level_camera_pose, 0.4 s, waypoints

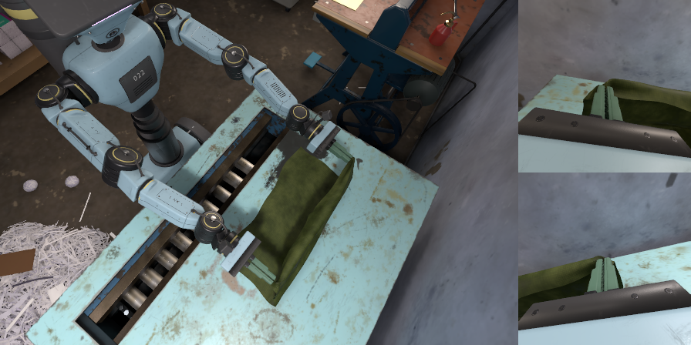R 65 761 36, 79 7 -61, -61 -1 -79, 2. L 322 778 401, 76 10 -64, -65 0 -76, 3. Camera 1803, 4 91 40, 100 -5 0
R516690259579507439439499421002 L581694350576510436435500424003

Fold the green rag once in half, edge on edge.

R516692258578508438438500421003 L581696351577510437436500423004
